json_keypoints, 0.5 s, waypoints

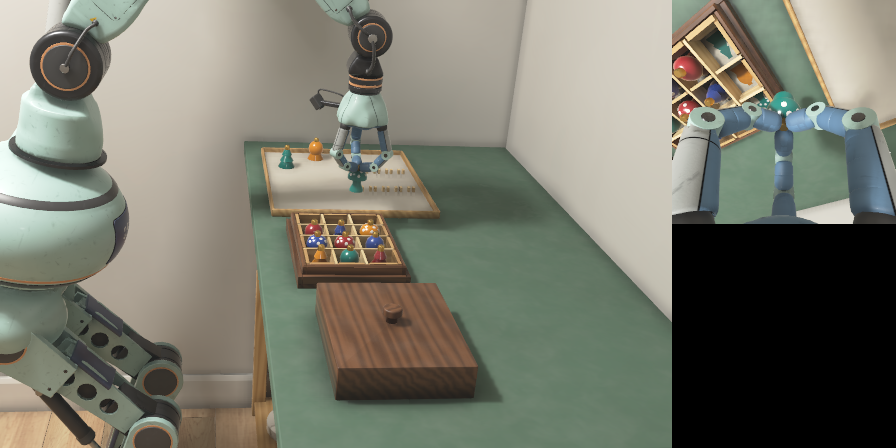R 465 -16 115, 0 1 -100, 86 50 0, 6, tips 0 -11 132, 9 5 132, -10 5 132. Base. Camera 186 -1569 660, 14 91 -38, 99 -13 7
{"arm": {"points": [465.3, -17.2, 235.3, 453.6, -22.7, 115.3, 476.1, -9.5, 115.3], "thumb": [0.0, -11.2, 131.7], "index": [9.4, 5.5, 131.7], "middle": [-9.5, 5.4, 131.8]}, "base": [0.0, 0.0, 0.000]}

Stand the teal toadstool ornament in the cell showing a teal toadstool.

{"arm": {"points": [478.0, -64.9, 223.3, 469.2, -69.8, 103.3, 486.5, -59.7, 103.3], "thumb": [0.0, -6.2, 128.6], "index": [2.4, 0.5, 126.7], "middle": [-1.4, 0.9, 125.8]}, "base": [-0.2, -0.1, 0.000]}
